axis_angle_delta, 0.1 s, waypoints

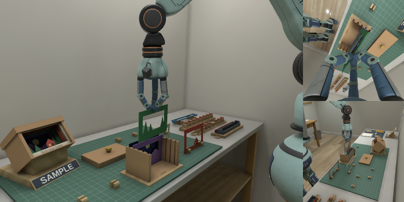R 367 247 208, 1 -7 -100, 100 0 1, 0, tips 0 -10 146, 5 3 145, -6 4 145. Base. Camera -72 778 349, 63 -75 -17, -76 -65 2

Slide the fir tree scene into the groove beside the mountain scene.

position: -0.3 0.4 -0.7; rotation: 0.87 0.49 -0.03 0.5; thumb: 0.0 1.1 -0.6; index: -1.4 -0.8 -0.9; middle: 1.4 -0.8 -0.9
base: 0.0 0.1 0.0
